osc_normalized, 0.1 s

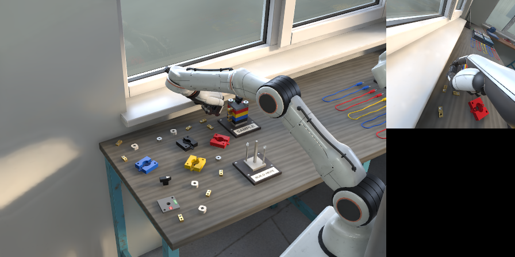R 786 -190 46, 21 -12 -97, -32 -95 5, 0, tips 47 111 134, 41 156 172, 8 57 91, -14 54 84, -31 53 77. Base. Camera -245 1021 1128, 54 -60 -59, -74 -67 0

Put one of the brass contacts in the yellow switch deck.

[-0.002, -0.004, -0.001, 0.000, 0.000, 0.000, 1.00, 0.000, 0.000, 0.000, 0.000, 0.000, 0.000, 0.000, 0.000, 0.000, 0.000, 0.000, 0.000, 0.000, 0.000, 0.000, 0.000, 0.000, 0.000]
